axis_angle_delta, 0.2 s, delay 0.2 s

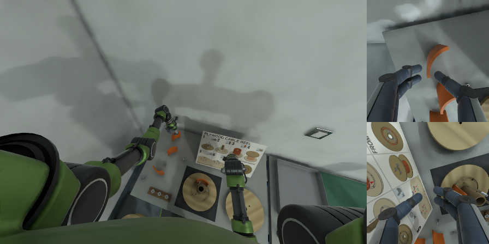R 358 -222 188, 0 1 -100, -94 34 0, 22, tips 0 -20 146, 12 19 147, -12 19 147. L 591 175 124, 0 0 -100, -43 -90 0, 24, tips 0 21 146, 12 -20 146, -12 -20 147. Base. Camera 104 11 1033, 55 9 -83, 15 -99 0

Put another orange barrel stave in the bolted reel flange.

right position: 0.0 0.0 0.0; rotation: -0.83 -0.55 -0.10 0.2; gripper: 2.2; thumb: 0.0 0.0 0.0; index: 0.0 0.0 0.0; middle: 0.0 0.0 0.0
left position: 0.1 0.0 -1.2; gripper: 2.4; thumb: 0.0 0.0 0.0; index: 0.0 0.1 0.1; middle: 0.0 0.0 0.0
base: 0.0 0.0 0.0
